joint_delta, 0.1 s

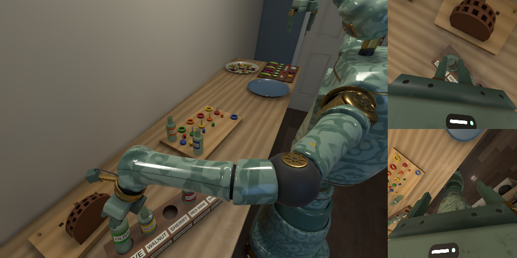R joints 164 57 -115 106 -106 149 -156, 310 -302 461, 0 0 -100, -56 -83 0, 110. L joints 120 82 -122 65 -117 72 -16, 452 726 164, 32 31 -90, 34 -92 -19, 25. Torso joints 381. Base. Camera 131 814 653, 47 -64 -61, -82 -58 -2

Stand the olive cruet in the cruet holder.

L494499499501502493506490 B500500500
